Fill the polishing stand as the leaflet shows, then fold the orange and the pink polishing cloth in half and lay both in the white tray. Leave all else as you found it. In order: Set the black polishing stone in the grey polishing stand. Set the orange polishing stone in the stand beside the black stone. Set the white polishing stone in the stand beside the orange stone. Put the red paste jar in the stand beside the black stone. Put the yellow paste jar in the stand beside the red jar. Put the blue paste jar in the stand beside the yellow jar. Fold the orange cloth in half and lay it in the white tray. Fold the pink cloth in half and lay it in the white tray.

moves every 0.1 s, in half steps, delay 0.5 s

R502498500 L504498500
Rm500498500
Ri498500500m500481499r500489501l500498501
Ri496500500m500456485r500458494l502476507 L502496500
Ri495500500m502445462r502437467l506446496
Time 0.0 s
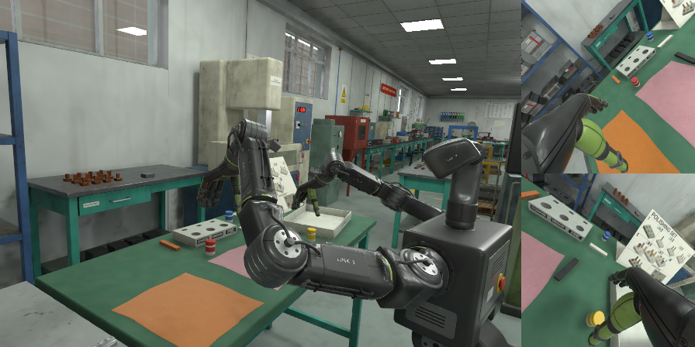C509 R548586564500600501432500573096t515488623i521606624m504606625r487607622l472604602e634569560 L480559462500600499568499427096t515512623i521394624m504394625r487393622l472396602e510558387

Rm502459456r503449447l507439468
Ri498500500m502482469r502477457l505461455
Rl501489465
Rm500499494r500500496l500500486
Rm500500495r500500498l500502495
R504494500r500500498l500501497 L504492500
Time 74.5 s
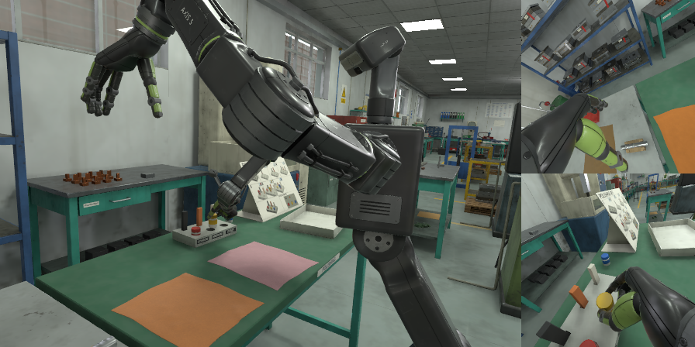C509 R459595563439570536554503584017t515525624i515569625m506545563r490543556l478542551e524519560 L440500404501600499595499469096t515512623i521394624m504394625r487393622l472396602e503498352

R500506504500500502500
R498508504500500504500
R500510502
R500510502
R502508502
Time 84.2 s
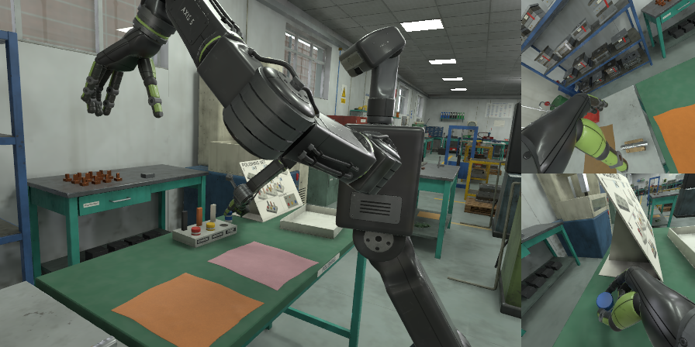C509 R470607617441571538554500584016t516526624i515569625m506545563r490543556l478542551e544528580 L440499404501600499595499469096t515512623i521394624m504394625r487393622l472396602e503498352

R499472406500496498500e471482481 Le498498502
R499486404502496498500t501516496i502484496
R498500414502496500500
R500516430
R502520454t501515496i503485496
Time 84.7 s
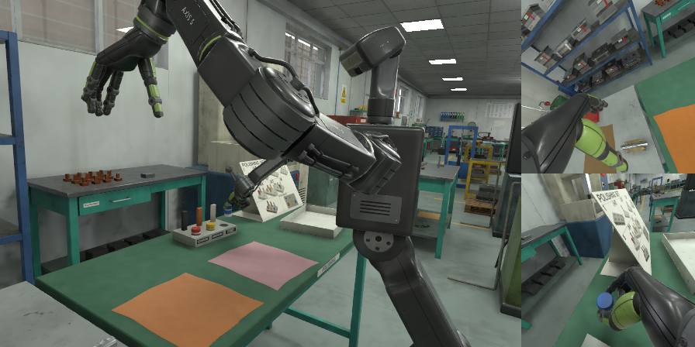C509 R470595604440571537552500585016t515525624i515569625m506545563r490543556l478542551e546520581 L440499404501600499595499469096t515512623i521394624m504394625r487393622l472396602e503498352

R501514478t501514496
R502508494i503486496
Ri502485496
Rt501517496i502483496
Rt502519495i502481495
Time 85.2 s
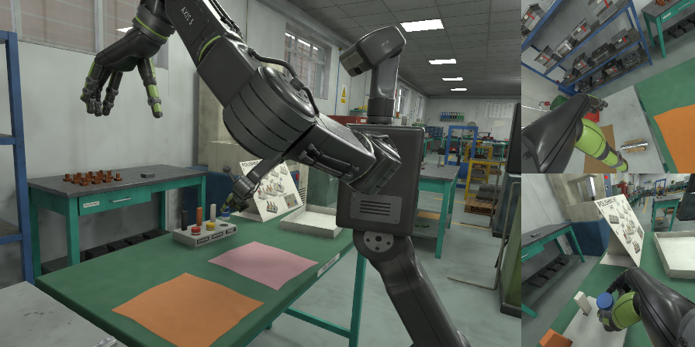C509 R469594580439571536549499587016t515525624i515569625m506545563r490543556l478542551e537520575 L440500404501600500595499469096t515512623i521394624m504394625r487393622l472396602e503498352

Rt502520494i502481494
R502498502498498500500t502518495i502482494
R502502504496498502500t502517496i502483495
R500506504494500504500
R500510504492500504500
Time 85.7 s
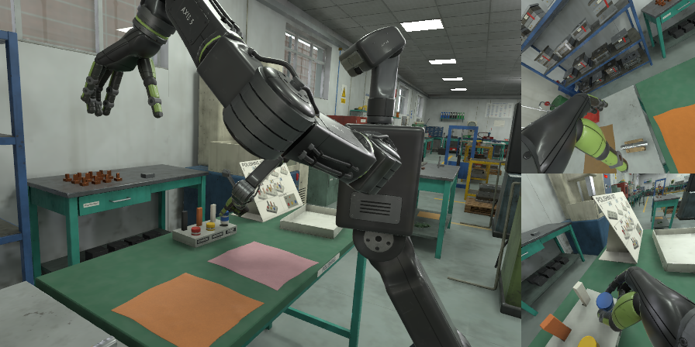C509 R469595578439571535549499587017t515525624i516569625m506545563r490543556l478542551e536521574 L440499404501600499595499469096t515512623i521394624m504394625r487393622l472396602e503498352

R500510504t502516496i502484496
R502510502i502485496
R502508500t501515496
R502506500
R502504502
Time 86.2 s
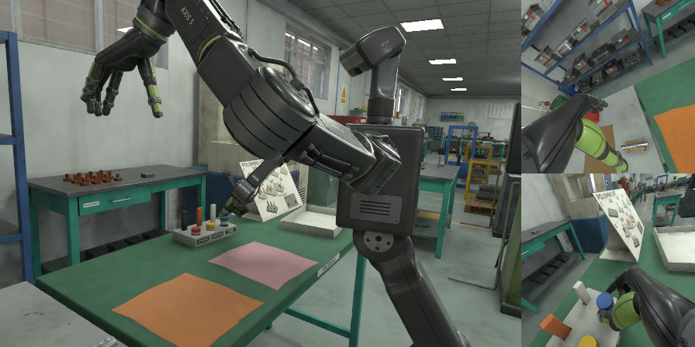C509 R469597578437571533549503587016t515525624i515569625m506545563r490543556l478542551e537522575 L440499404501600500595499469096t515512623i521394624m504394625r487393622l472396602e503498352

hold
hold
R504498500
hold
hold
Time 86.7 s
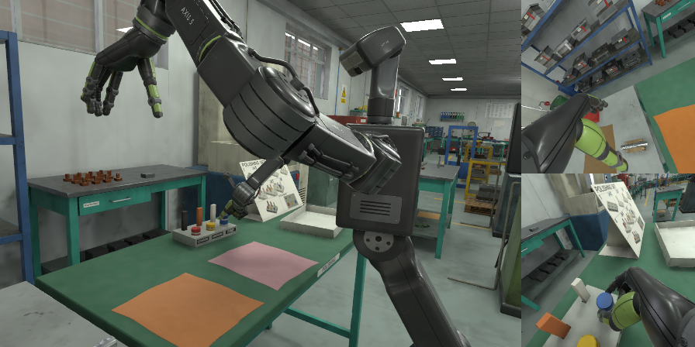C509 R469599578437571532549504587017t515525624i516569625m506545563r490543556l478542551e537523575 L440499404501600500595499469096t515512623i521394624m504394625r487393622l472396602e503498352

hold
R502504502
R502510502
R502514500
R502516500500500502500
R502514502
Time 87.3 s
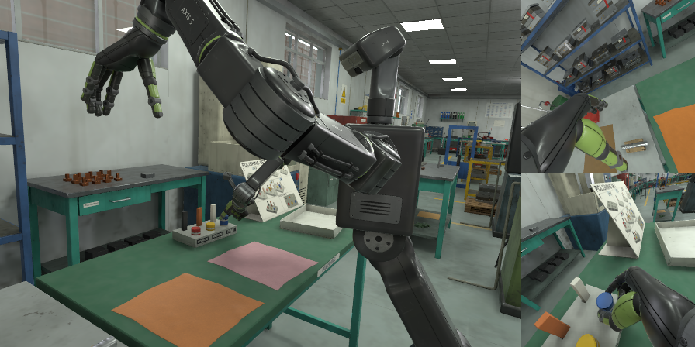C509 R469600578437571532549504587017t515525624i516569625m506545563r490543556l478542551e537523575 L440499404501600500595499469096t515512623i521394624m504394625r487393622l472396602e503498352

R504510502t501511497i501489497
R504504500t500504499i500496499
R502500500t500499500i500501500
Rt500497500i500503500
Rt500495500i500505500
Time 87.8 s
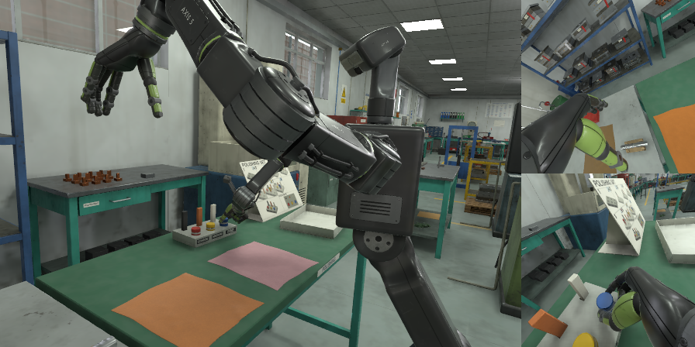C509 R469604579437570532549504587017t515525624i516569625m506545563r490543556l478542551e537526574 L440499404501600500595499469096t515512623i521394624m504394625r487393622l472396602e503498352

Rt500491500i500508500m500499505r500498504l501498503
Rt500493500i500506500m500499506r500499503l500499503
Rt500496500i500503500m500500506r500498507l501498505
Rm500500506r500500504l500499503
Rm500500505r500500504
Rr500500502l500500502
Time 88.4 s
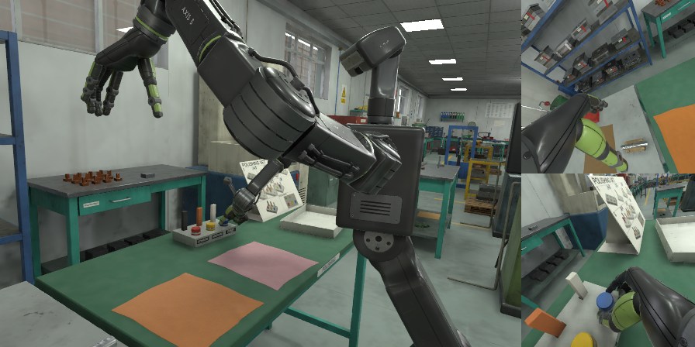C509 R469604579437570532549504587021t515522624i515572625m506545563r490543556l478542551e536526574 L440499404501600500595499469096t515512623i521394624m504394625r487393622l472396602e503498352

Rm500500502r500500502
Rr500500502
Rl501500502
Rr500499501
Rr500499501
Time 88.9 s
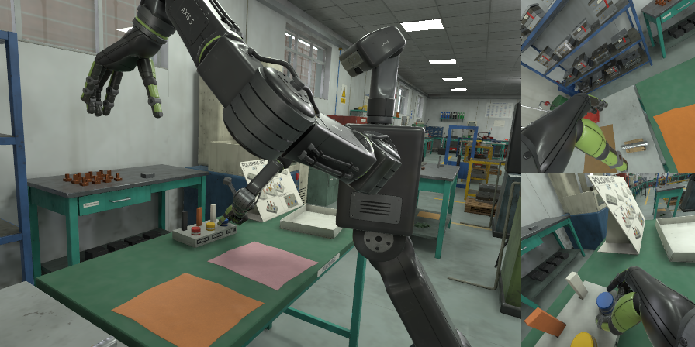C509 R469604579437570532549504587030t515516624i515578625m506544572r490541563l478540556e536526574 L440499404501600500595499469096t515512623i521394624m504394625r487393622l472396602e503498352

R504498502
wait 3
R512478495
R520456491
R524448491
R524452491
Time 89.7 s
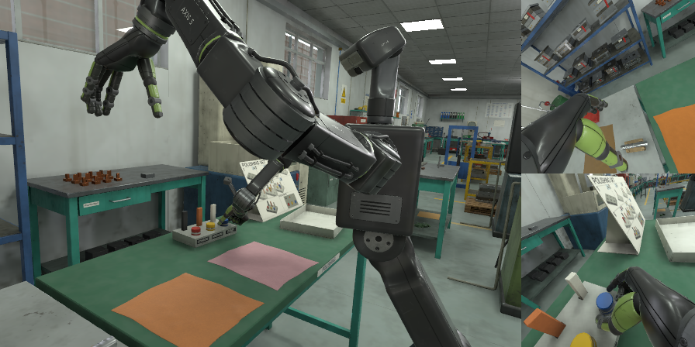C509 R469604579437570532549504587030t515515624i515578625m506544574r490540566l479540559e537526574 L440499404501600500595499469096t515512623i521394624m504394625r487393622l472396602e503498352

R516468495
hold
hold
hold
hold
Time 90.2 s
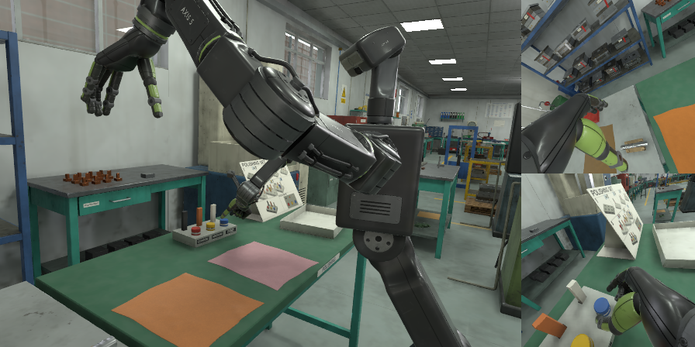C509 R473595577436570532549505587030t515515624i515578625m506544574r490540566l479540559e540521577 L440499404501600500595499469096t515512623i521394624m504394625r487393622l472396602e503498352

hold
Rt500499501i500501501m500500501
Rt500494502i501508502m499501512r500499505l500499501
Rt500484501i503514501m498511532r500501524l501496513
Rt501477499i505522499m498541547r497526550l499509538
Rt501479497i505519497m498554538r497560549l495541547
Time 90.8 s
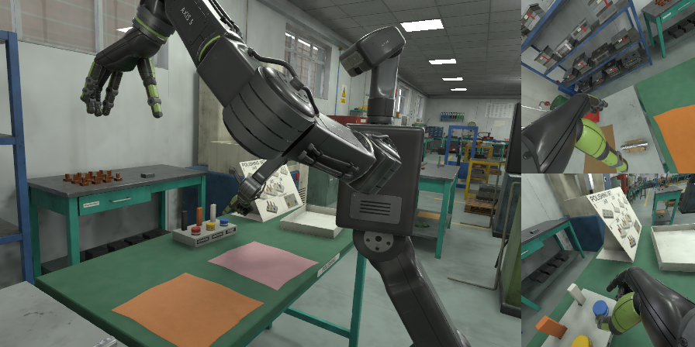C509 R474594576437570532549505587030t515515624i515578625m506544574r490540566l479540559e541520578 L440499404501600499595499469096t515512623i521394624m504394625r487393622l472396602e503498352

Ri503512497m500545517r497559529l491562530
Rm500523502r500542505l494552506
Rm500513499l499525494
Rr501508499l500511494
hold
R502498500t500506502i501500500m500496500r500497500l500494503 Lt500497501i500503501m500504500r500504500l500502501
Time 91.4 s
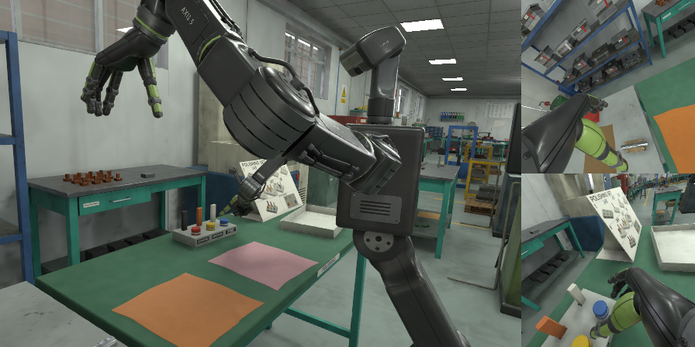C509 R474594576437570532549505587089t515491624i520602625m504588626r487579622l476561607e541520578 L440499404501600500595499469096t515512623i521394624m504394625r487393622l472396602e503498352

R503500486502494496500t500518502i500491500m500488500r500488500l501472507 L504512504500502500500t500489501i500512501m500512500r500512500l500509505
R504502466504486492500t500516501m500488500e481494487 L506532508500504502500t500488501m500512500r500512500l500508504
R503504446505478488500i500492499m500488500r500490499 L506552508500506502500t500488500i500511500m500512500r500512500l500507503
R502504432507470486500t499508499i500492499m500488500r500489500l500497500 L509566510500508502500t500489500i500511500m500512500r500512500l501511503
R502504426509468484500t499513500i500490500m500488500r500489500l500497500 L509574512502508502500t500488500i500512500m500512500r500512500l500513502
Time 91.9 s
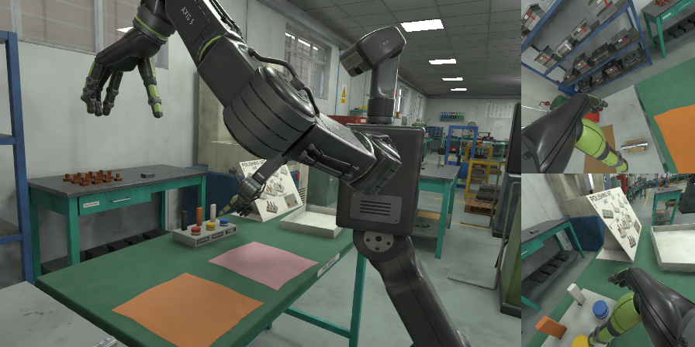C509 R474594576437570532549505587096t515488623i521601626m504606625r487607622l472603603e541520578 L440499404501600500595499469096t515512623i521394624m504394625r487393622l472396602e503498352

R504502426509468484500t500513500i500489500m500488500r500488500 L509574512502510502500t500487500i500511500m500512500r500512500l500511500
R504502424509468484500t500511500i500488500m500488500r500488500 L509572512500510502500t500489500i500511500m500512500r500512500
R504504424507466484500t500508500i500489500m500489500r500488500 L509572514500508502500t500490500i500511500m500511500r500511500l500508499
R502504426507468484500t500505499i500497499m500498499r500493500l500502500 L507572514500508502500t500492500i500506500m500505500r500505500l500505500
R502502428507468484500t500499500i500497500m500498500r500498500l500500499 L509572514500510502500t500497500i500504500m500504500r500504500l500505500
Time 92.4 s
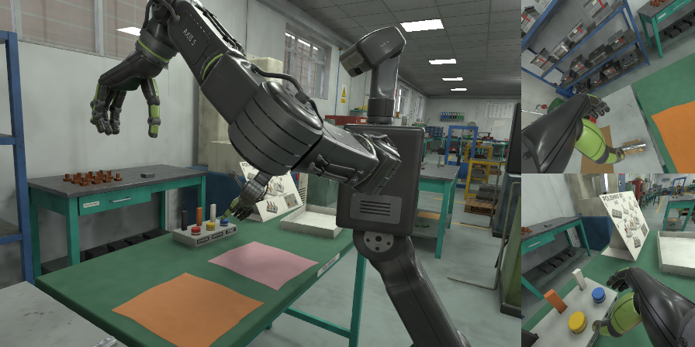C509 R474595563439575524532496595065t515508624i521587626m504587625r487589622l473575610e535519573 L441512406500600500593500464067t515494624i521413626m504413625r488413622l473413610e507506347

R504502426507468484500t501505499i500495499m500497499r500498500 L509572512502510502500t500497500
R504502424509468484500t502518496i500488498m500493499l500499500 L509572512502508502500t500497499i500504499
R502502424509466484500t500502500i500499500m500499500 L507574514500508502500t500498500i500501500
R502504424507466484500t500509498i500495499m500497500 L507574512500508502500
R502504424507468484500t499491502i500505501m500502501 L509572514500510502500
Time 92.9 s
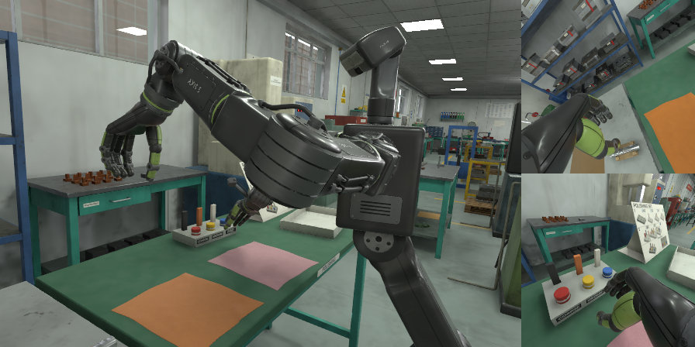C509 R475596544445582514504486599036t515522624i521573625m504573625r487573622l473573610e528518566 L443531409498600500590502457037t515480625i521428626m504428625r488428622l473425609e511512343

R502502424507468484500e478508461 L509572514500510502500
R502502426507468484500e482512465 L507572512502510504500e502508498
R504504426507468484500e482506457 L507574512502508504500e502508498
R502504424507468484500e479498451 L509572514500508502500e498508502
R502504424507468484500 L509572514500510502500e492510504
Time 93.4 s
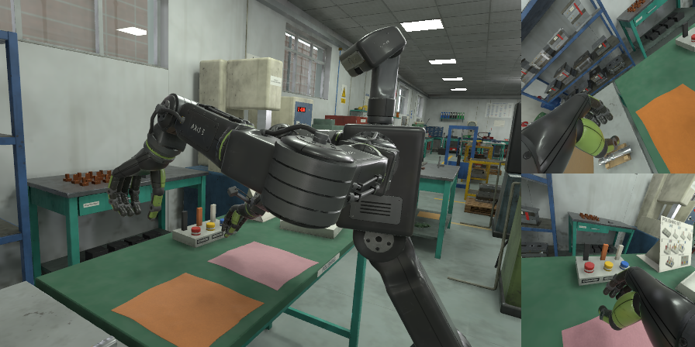C509 R475598521457590504468480593021t516531623i521566624m504569625r488571622l473573609e519516552 L444553412497600501586503449032t515476624i521430626m504430625r488430622l473427609e515517340

R500504422507466484500 L509574514500510502500
R500508422507466484500e486518463 L509574514500508502500
R500510424507468484500e490532466 L509572514500508502500e492512502
R502510426507468484500e492538466 L509570514502508502500e483512511
R500512424507466484500e494544466 L509572516502508502500
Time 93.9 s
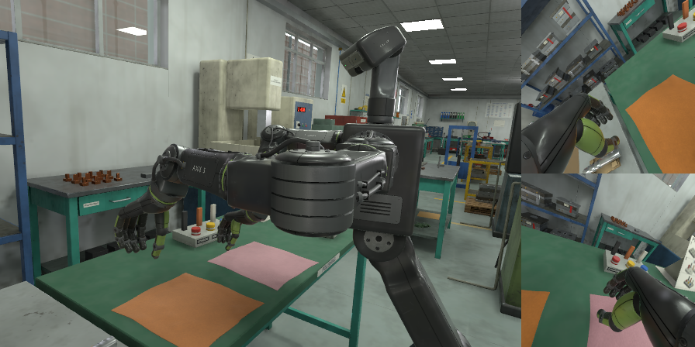C509 R476600502469595501442481579031t515524624i521570625m504571625r488571622l473573609e514518544 L446572415496600502582505442032t515476625i521430626m504430625r488430622l473427609e516519340

R500518422507468484500e496554462 L509574516500508504500
R498518430505476490500e500560464 L509560514500506502500
R499522442504484494500e504564464 L509548512
R500518460e507554476 L506532508
R501510480e507536490 L504514506
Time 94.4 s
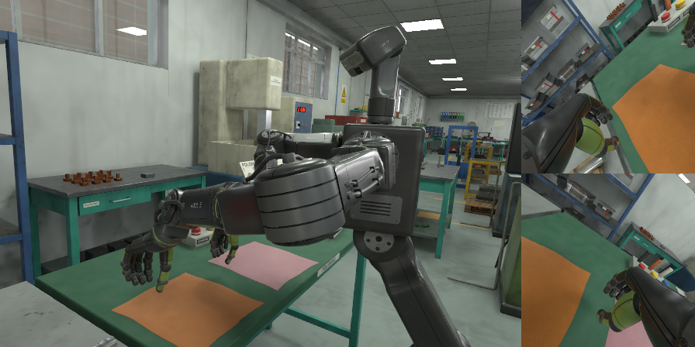C509 R476602481484599502419486557031t515524624i521570625m504571625r487571622l473573609e511522533 L447592419495600504576506436032t515476625i521430626m504430625r488430622l473427609e512522342

R502504494498498500500 L504502502500500502500
R502500500 L504498502
hold
hold
hold
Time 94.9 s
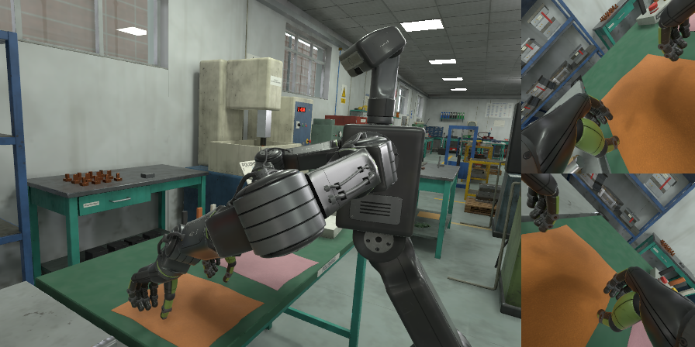C509 R476608464494600505408492539031t515524624i521570625m504571625r487571622l473573609e511537524 L449608422494600504573507432032t515476625i521430626m504430625r488430622l473427609e507527346

hold
L504496502
hold
hold
L502496502
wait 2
R502506500 L506506502
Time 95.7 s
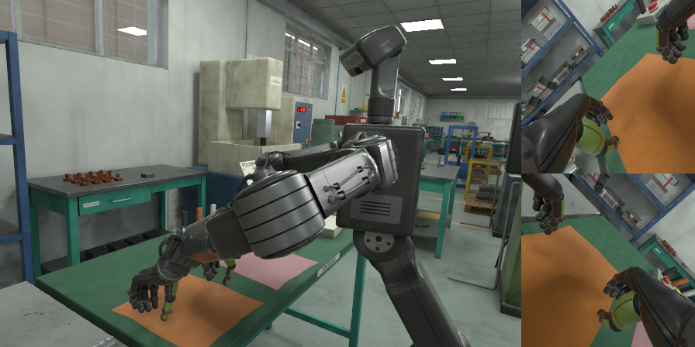C509 R476609463494600504408493538031t515524624i521570625m504571625r487571622l473573609e512539524 L449608422493600505573508432032t515476625i521430626m504430625r488430622l473427609e507527346

R504514498e506524496 L512516501
R504520498e510534497 L514524501
R504522500500498500500e510532497 L512526503500498500500
R502520500e508524498 L506522504
R502516502e508524498 L504516502
R502508502e506518498 L504508500
hold
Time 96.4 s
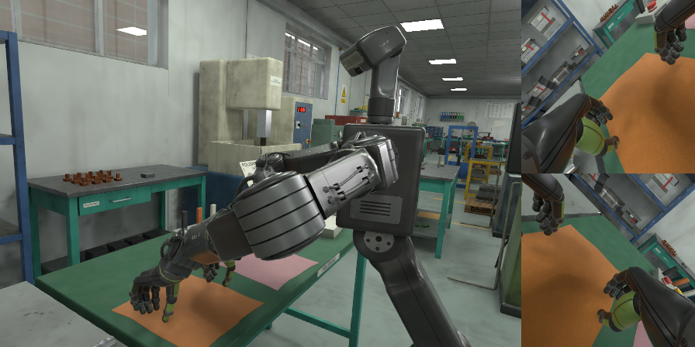C509 R476610462494600504408493538031t515524624i521570625m504571625r487571622l473573609e512541524 L450610422493600505573508432032t515476625i521430626m504430625r488430622l473427609e508528346

Lt500501500
Rt501499501 Lt501502500
Rt501498501
R498504504 L498502502
R496502506e506512502 L494500504
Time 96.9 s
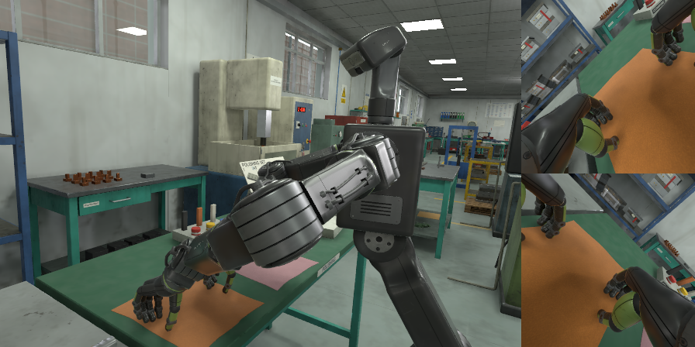C509 R476615462494600504408493538031t515524624i521570625m504571625r487571622l473573609e515548524 L452615422493600505574508433031t514476624i521430626m504430625r488430622l473427609e507530347

R489502513e510520507 L486500509
R481502517e512526509 L481500513
R479502517t501504500e511522509 L481500515t500496500
R483502515t500507499e508516506 L483502511t500494500
R489504511t500509499 L488502509t500493500
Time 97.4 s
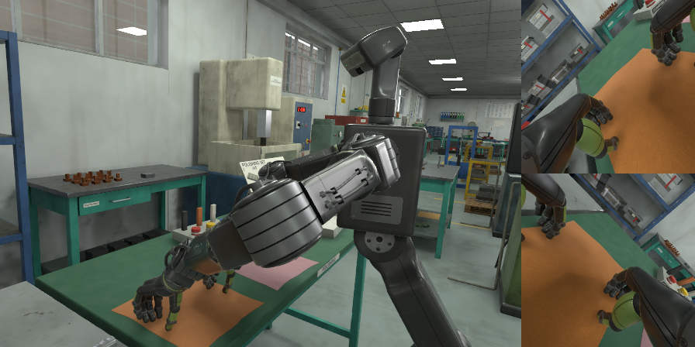C509 R475614462494600504408493538033t515522625i521570625m504571625r487571622l473573609e515548525 L451615423494600504574508433034t515478624i521430626m504430625r488430622l473427609e506530347

Rt500510499 Lt500490499
Rt500511499 Lt500489499
Rt500512498 Lt500488499
R498502506t500512498 Lt500489499
Rt500510498 Lt500490498
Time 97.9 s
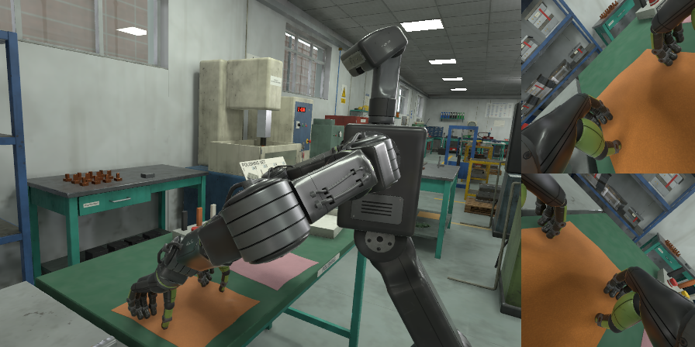C509 R472614465495600504408494538038t516517625i521570625m504571625r487571622l473573609e517552527 L447615425494600504574507433039t516484625i521430626m504430625r488430622l473427609e503531350

Lt500490498
hold
Rt499502500
R502500502500500502500t499501500 Lt501497500
Rt499499500 Lt501499500
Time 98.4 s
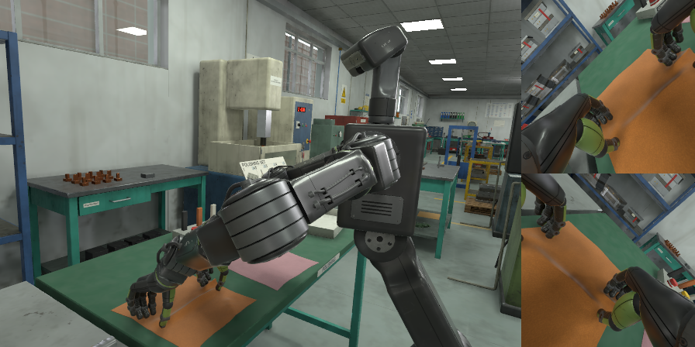C509 R471615465494600504408493538029t516526624i521570625m504571625r487571622l473573609e517553527 L447615425494600504574507433034t515478625i521430626m504430625r488430622l473427609e503531350

R502500502498500498500 L500498500498500498500t501500500
R500498502496500492500t499498500e504508504 L500496502496500492500t501501500
R500496502493500490500t500499501r500494500l500495500 L500496502493500490500t500499500i500502500m500501500r500506500l500507500
R504496500t501504500i500498500m500498500 L504496502t500495499i500504499m500502499
R508496500t501510498i500495499m500497499 L508496500t499498501i500506500m500505500l500505500
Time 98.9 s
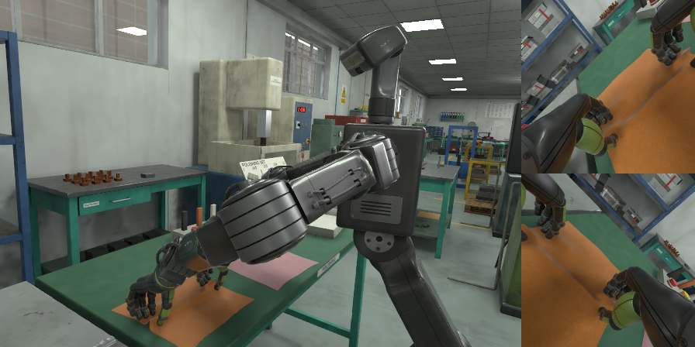C509 R471615465494600504408492538027t515528624i521570625m504571625r487571622l473573609e517553527 L447615425494600504574508433027t515472624i521430626m504430625r488430622l473427609e503531350

R508498498t501511497i500494499m500496499l500498500 L510496497
R508498498t501509498i500494499m500496499r500498500l500498500 L508496498t499499501i500504500m500504500r500504500l500503500
R506498498l500497500 L506498500t500497500i500504500m500505500
R506498498m500498500r500498500 L506498500t500495500i500506500m500505500r500505500l500505500
R506498498t500503500i500498500m500498500r500498500l500497500 L506498498t500495500m500505500r500504500l500504500
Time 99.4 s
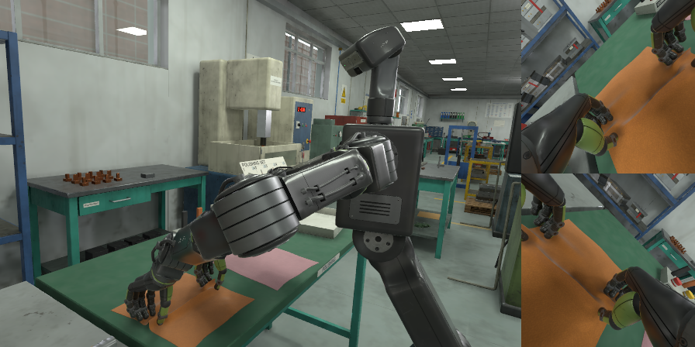C509 R471615465499600501407499538025t515529624i521569625m504570625r487566622l472569609e518554528 L446615425499600501574501433023t516469623i521433625m504431625r488435622l473433609e501530352

R508498498i500498500m500498500r500498500 L506498498t500495500i500506500m500505500r500505500l500505500
R508498498t500503499i500497500m500497500r500497500l500498500 L508498498t500495500i500506500m500505500r500505500l500505500
Ri500497500r500497500l500498500 Lt500495500i500507500m500505500r500505500l500505500
Rt500502500m500497500l500498500 Lt500494500i500508499m500505500r500505500l500505500
Rt500502500r500498500l500498500 L504500500t500492499m500505500r500505500l500505500
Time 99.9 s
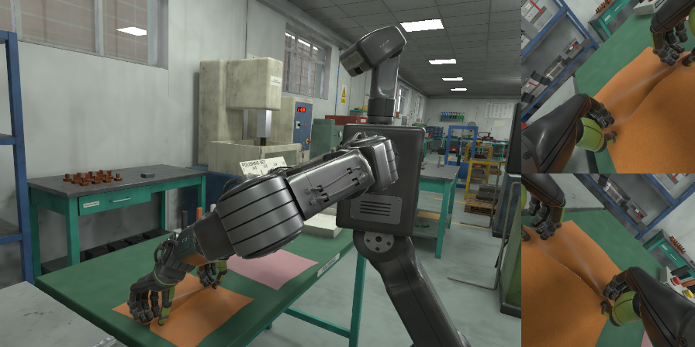C509 R472614464499600501407498538009t516539622i521562624m504565624r488563622l472565609e518554528 L448615424499600501574502433012t515466625i521440626m504439625r488440622l473438609e502530351

Rt500503499i500497499l500498500 Lt500491499i500503499m500506500r500506500l500505500
Rt500504499i500496499m500498500r500498500l500498500 Lt500497499m500507499l500505500
Lt500494498i499507498m500503498
Lt500489496i499511497m500504497
Rt500504499i500496499m500498499r500499500l500499500 Lt501484494i499513496m501504497
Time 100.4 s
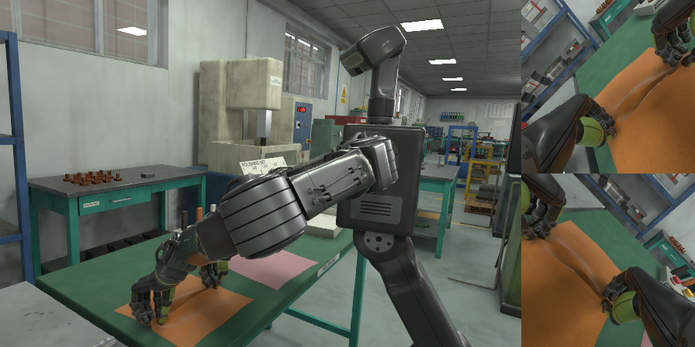C509 R473614464499600501407498538004t516542622i521560624m504561624r488560622l472562609e518554527 L449614424498600501574502433002t515462626i521446627m504446626r488448622l472445609e503529350

R504496502i500495499r500499500 L504498500t501481493i499513495m501506497
R504492502l500499500 L504494500
R502486502t500504499m500498500r500499500 L502488500
R502480502t500504499m500498500r500499500l500499500 L502478502
R502472502e498494500 L504470502
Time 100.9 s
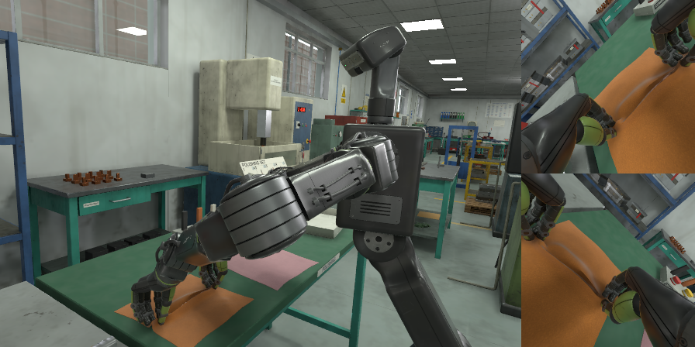C509 R473614464499600501407498538002t516543622i521560624m504560625r488557622l472559609e518554527 L449614424499600501574502433000t516461626i522447626m504447626r488453622l472451609e503529350

R502464502i499495499m500498500r500499500l501498500e496492500 L504464502
R502464502t500504499r500499500 L502464502
R502470500t500505498r500498500 L502470502
R502480500i500494498m500498499l500499500 L502478502
R504488500t501506498l500499500 L502488502
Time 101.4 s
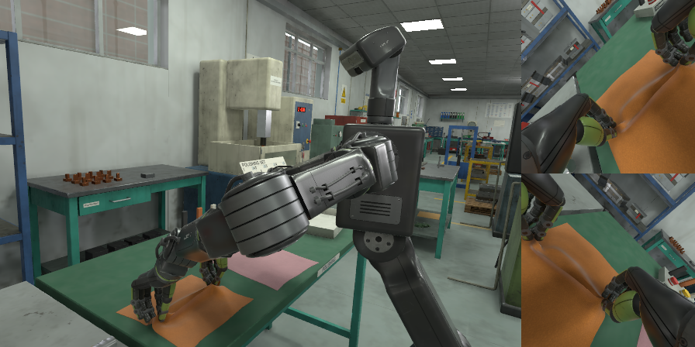C509 R473611464499600501407498538000t516544622i521559625m504558624r488556622l472558609e517553528 L449611424499600501574502433000t516462626i522449626m504447626r488453622l472451609e503529349

Rr500499500
hold
R502498502
hold
hold
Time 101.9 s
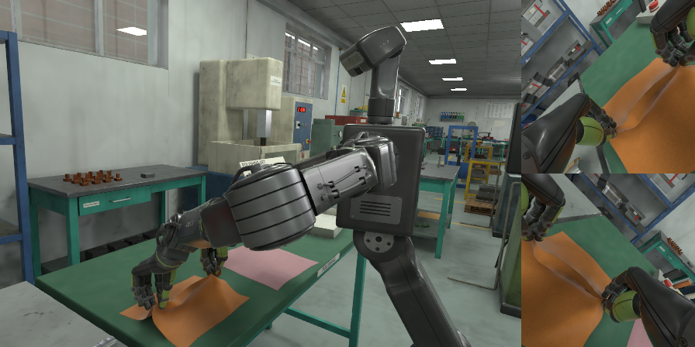C509 R473604464499600501407498538000t516544622i521558625m504557624r488554622l473556609e516550529 L449605424499600501574502433000t516462626i522449626m504447626r488453622l472451609e505526348

R502482502 L504482502
R502462502502500502500m500498499 L504460500500500502500
R504438502 L504438500502500502500
R504422500502500502500 L504422502502500502500
R504414500502500504500e480436499 L504414502502500504500
R504416500e478416499 L504414502
R504438502502500502500e486434501 L504438500
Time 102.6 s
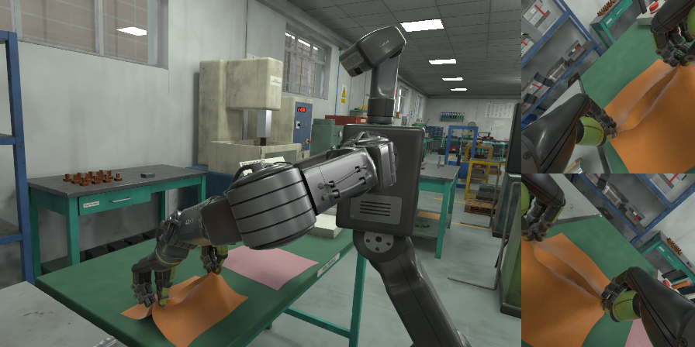C509 R473600464498600501408498538000t516544622i521558625m504557624r488553622l473555609e516548529 L449601424498600501574502433000t516462626i522449626m504447626r488453622l472451609e506525347

Re494470496 L504474502
R502494502 L502494502
hold
hold
L502498502500500502500
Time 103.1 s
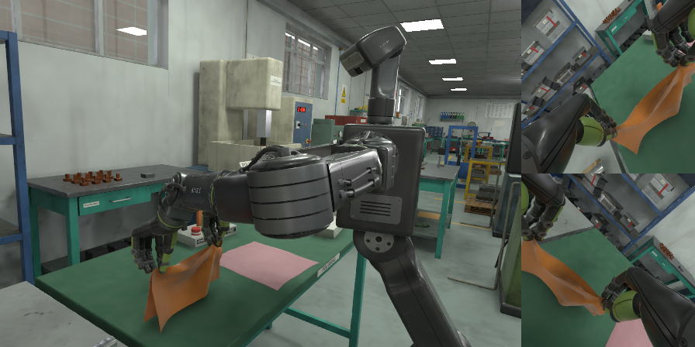C509 R473581464496600502408495538000t516544622i521558625m504557624r488553622l473555609e512535529 L449582424496600503574505433000t516462626i522449626m504447626r488453622l472451609e510521343

B498494498
B495485493
B492474488
B488464483
B485455480
